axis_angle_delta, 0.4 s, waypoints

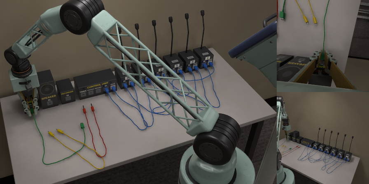R 621 -692 53, 0 0 -100, 100 0 0, 14. Base. Camera 625 729 1317, -28 -70 -65, -93 37 0

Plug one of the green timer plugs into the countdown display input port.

position: 0.1 -0.7 -0.1; gripper: 0.0
base: 0.0 0.0 0.0
